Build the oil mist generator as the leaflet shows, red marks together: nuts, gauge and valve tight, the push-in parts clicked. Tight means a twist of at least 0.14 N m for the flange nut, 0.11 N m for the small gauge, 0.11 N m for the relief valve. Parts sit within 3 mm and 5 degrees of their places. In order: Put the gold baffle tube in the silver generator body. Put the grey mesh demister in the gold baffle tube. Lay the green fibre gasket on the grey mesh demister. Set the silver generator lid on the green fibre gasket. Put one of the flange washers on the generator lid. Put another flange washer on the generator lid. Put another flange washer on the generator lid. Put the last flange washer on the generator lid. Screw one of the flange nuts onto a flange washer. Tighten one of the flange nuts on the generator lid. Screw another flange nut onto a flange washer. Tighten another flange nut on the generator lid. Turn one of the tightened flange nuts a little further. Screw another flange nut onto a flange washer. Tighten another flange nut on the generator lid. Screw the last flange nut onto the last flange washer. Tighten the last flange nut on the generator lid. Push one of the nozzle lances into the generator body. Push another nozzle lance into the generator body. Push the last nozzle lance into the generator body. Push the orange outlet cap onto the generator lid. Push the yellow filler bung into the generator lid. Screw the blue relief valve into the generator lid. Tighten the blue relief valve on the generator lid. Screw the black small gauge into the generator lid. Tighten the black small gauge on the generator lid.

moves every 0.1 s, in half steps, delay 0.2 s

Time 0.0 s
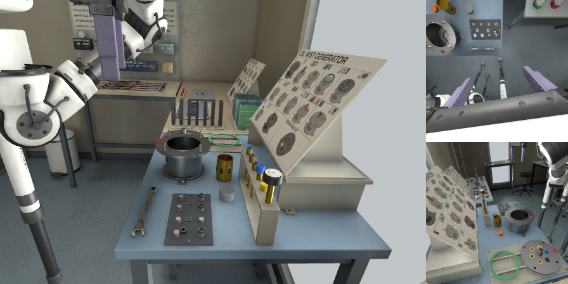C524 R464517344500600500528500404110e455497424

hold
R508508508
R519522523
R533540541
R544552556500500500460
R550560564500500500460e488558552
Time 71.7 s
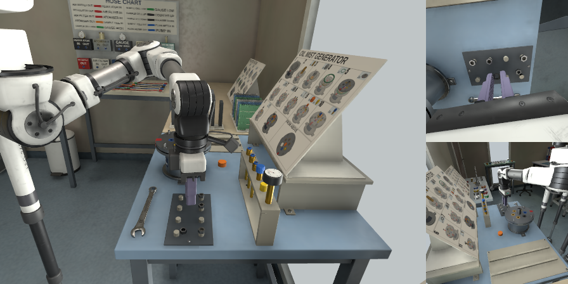C524 R491586364500600500520500402016e450520443

R509448594
R507448594
R507450592
R507456580
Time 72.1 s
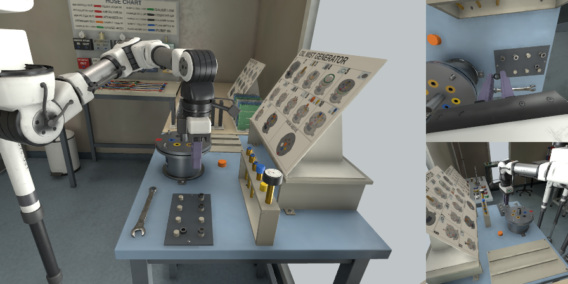C524 R493574383500600500520499402016e435519451

R506466562
R505486538
R501504520
R502508508
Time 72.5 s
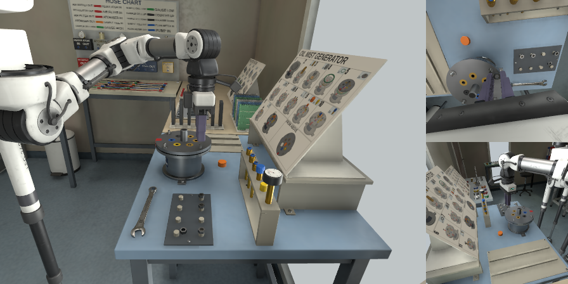C524 R494565400500600499520499402016e424519455

R500504502
hold
hold
hold
hold
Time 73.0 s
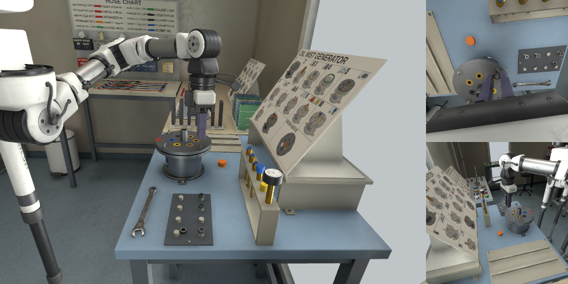C524 R494566403500600500520500402016e423520455

hold
R500516500
R498530500
R498532500
R500524500
R500520500
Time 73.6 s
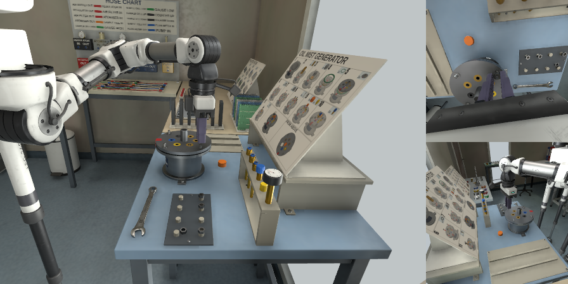C524 R494569403500600500520500402016e423521456

R500518498e500500500
hold
R500504500
hold
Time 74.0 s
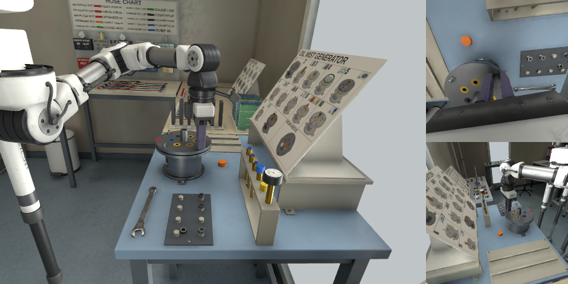C524 R494574402500600500520500402016e423523456

hold
R500500500500500500505
hold
hold
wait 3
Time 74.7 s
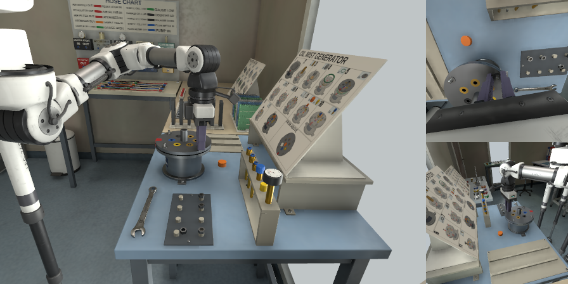C524 R494574403500600500520500402021e423523456

R500484500
R500470500500498500500
R500460496500486500500
R500462490500468500500
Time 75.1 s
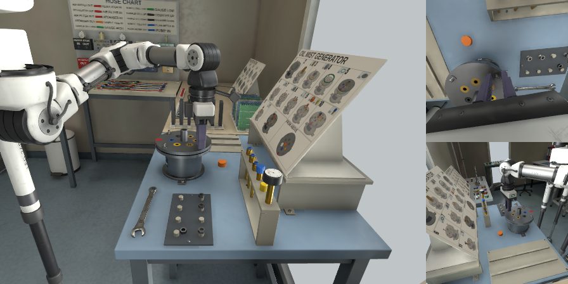C524 R494572403500600500520500402021e423522456

R503478482500450500500
R503496474500434500500e512484490
R503512466500416500500e522494491
R503522458500406500500e530504493
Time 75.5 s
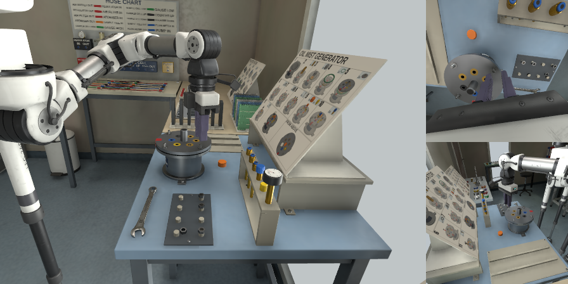C524 R494566400500600500546500411021e423517454

R504524454500400500500e534502491
R504524452498400500500e538514493
R506524454500400500500e536504489
R506526454500400500500e540512489
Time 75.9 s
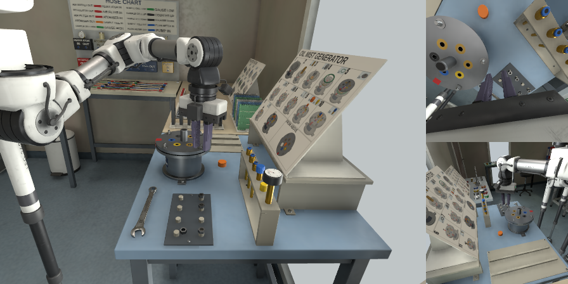C524 R495570391500600501592500460021e429516452

R504524454500398500500e537502485
R504524452500398498500e538512487
R504524454500400498500e539504481
R506524454498400500500e539508483
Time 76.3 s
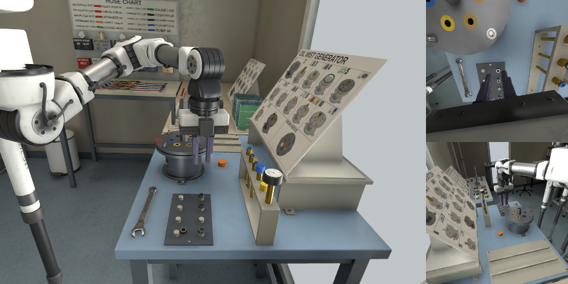C524 R496575381499600500595500531021e438518450

R504524456498400500500e539508481
R503528458500400500500e533498481
R503536464500406500500e527486477
R503544472500416500500e528518489
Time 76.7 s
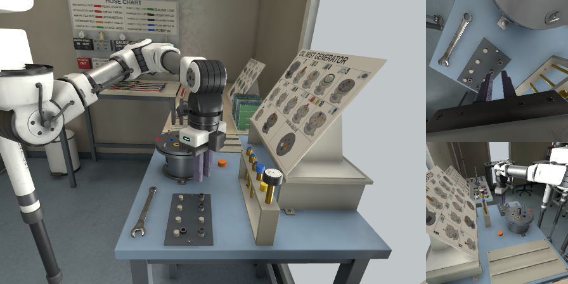C524 R497580372500600500551500586021e446519446

R501544482500438498500e524534497
R500540492500460498500
R500522498500482498500
R500506500500494500500
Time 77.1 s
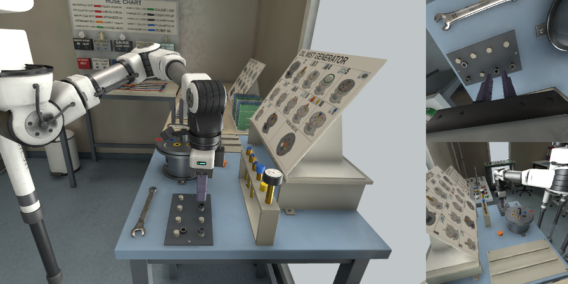C524 R498589367500600500500500600021e452522443

hold
R500500500
hold
hold
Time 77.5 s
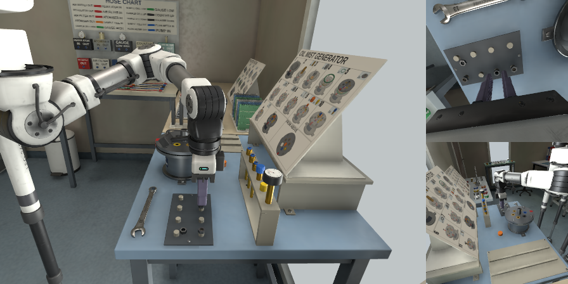C524 R498591367500600500494500600021e452522443

hold
R500510500
R500520500
R500522500
R500516500
R500508500
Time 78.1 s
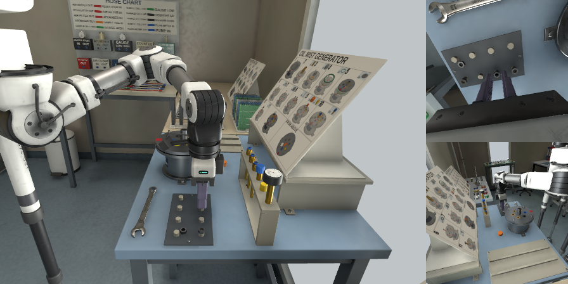C524 R498594367500600500494500600021e453523443

hold
hold
R500500502500500500497
hold
hold
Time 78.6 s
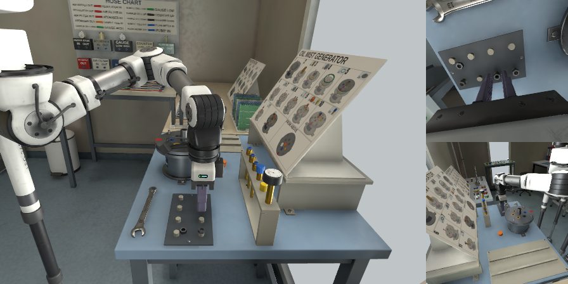C524 R498595367500600500494500600021e453524443

hold
R500500500500500500497
hold
R500500500500500500497
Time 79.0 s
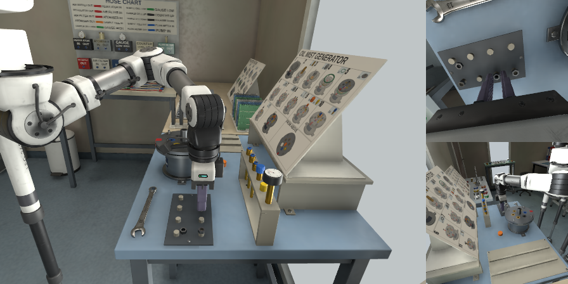C524 R498595367500600500494500600014e453524443

hold
R500500500500500500497
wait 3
R498476502500492500500
R494450506500478500500
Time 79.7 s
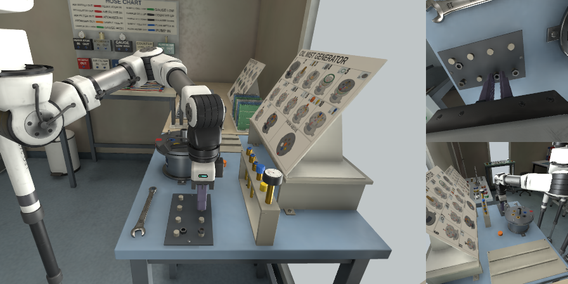C524 R497595367500600500494500600012e453524443

R481434523500450500500
R467434541500424500500e441484530
R454442560498404500500e419492541
R446450570498396500500e406506547
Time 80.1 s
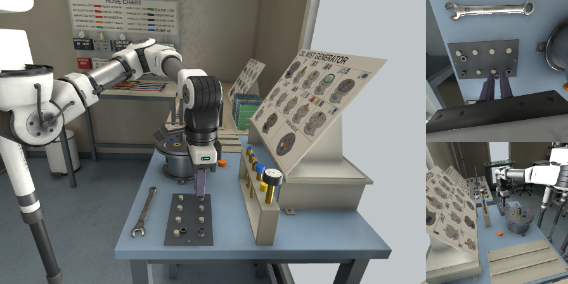C524 R495585370500600500469500595012e449519444

R443452574500392502500e397492538
R441454574500392502500e389484528
R441454574500392502500e391492522
R443454572500394502500e389490514
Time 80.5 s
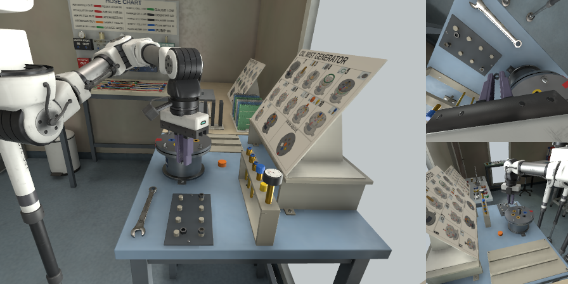C524 R483574384500600499412501548012e429518453

R450460564500406502500e396478502
R460468553500424502500e410472493
R475488533500452502500e444482492
R487504518500476500500e474496495
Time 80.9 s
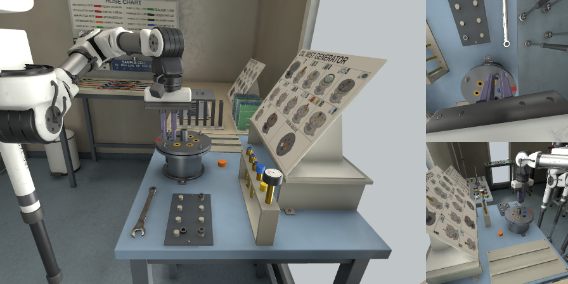C524 R472565398500600499402500479012e406515456

R496508506502492500500
hold
hold
hold
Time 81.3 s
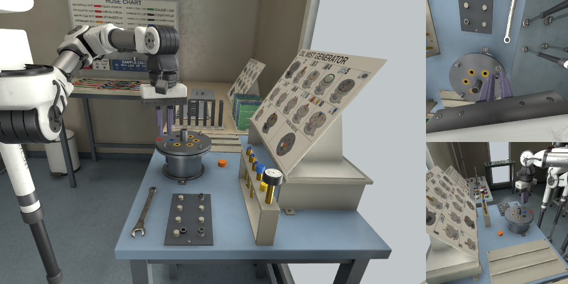C524 R469565402500600500407500462012e397513455

hold
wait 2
R498514498
R498528494
R498530496
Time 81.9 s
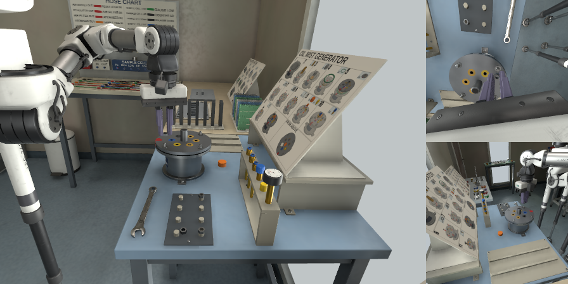C524 R469565402500600500407500463012e398513455

R500522498
R500518500
R500516500
hold
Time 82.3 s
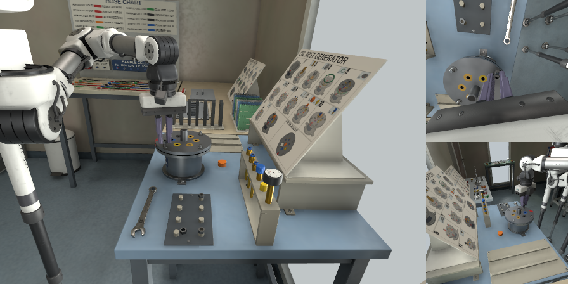C524 R469571401500600500407500463012e398514455

hold
R500504500500546500494
R500504500500594500494e519558521
R500504500500616502494
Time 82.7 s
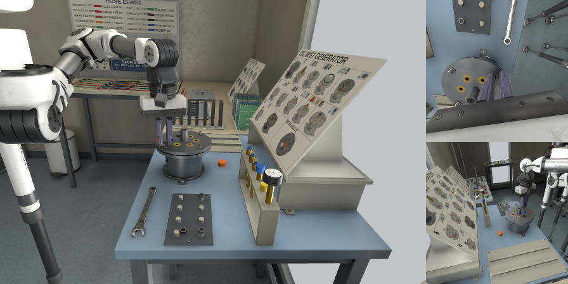C524 R469572401500600500406500465012e398514456

R500504498500618500500
R500504498498618500500e518548513
R500504498498618500500e512530506
R500504498500618500500e502508502
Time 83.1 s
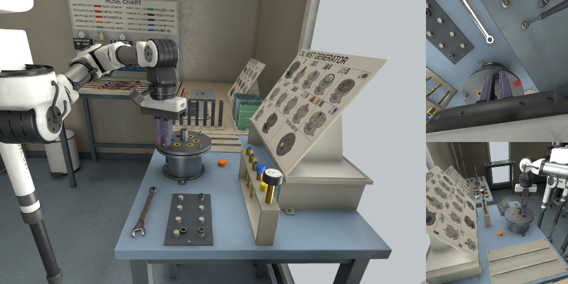C524 R469572401500600500411500545012e403526459

R500504498500618500500e504510502
R500504498498618500500e500502500
R500504498498620500500e496492498
R500504498500620500500e500502500
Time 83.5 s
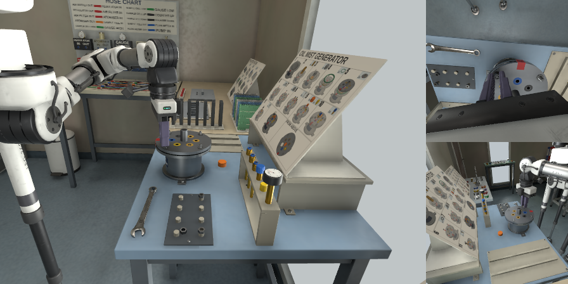C524 R469572401500600500474500597012e404529460

R500504498500618500500e500502500
R500504498498618500500e500508502
R500504498498618500500e498500500
R500504498500618500500e502502500
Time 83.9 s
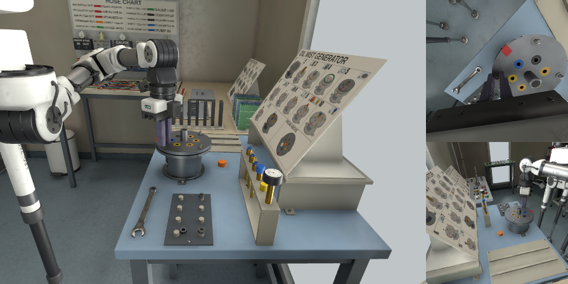C524 R469572401500600500555500583012e404529460

R498504498500618500500e502506500
R498504498500620500500e500504500
R498504498500620502500e504508502
R498504498500618502500e502500500
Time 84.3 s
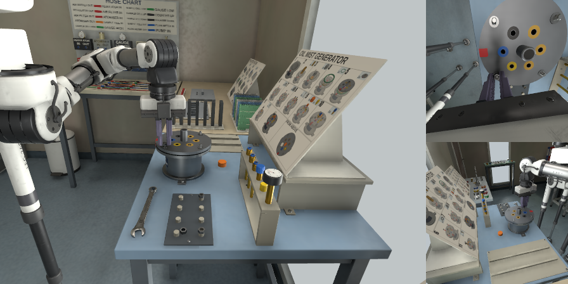C524 R469572401500600500599500514012e404529460

R498504498500618500500e496492498
R498504498500618500500e500502500
R498502498500620502500e500496500
R498502498500620502500e502504502
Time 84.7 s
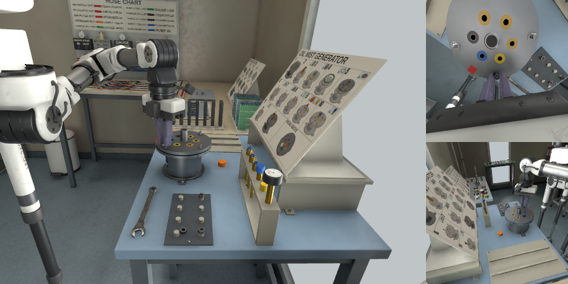C524 R469572401501600500576500435012e404529460

R498502498500618500500e500500500
R498502498500618500500e508520504
R498502498500610500510
R498502500500570502508
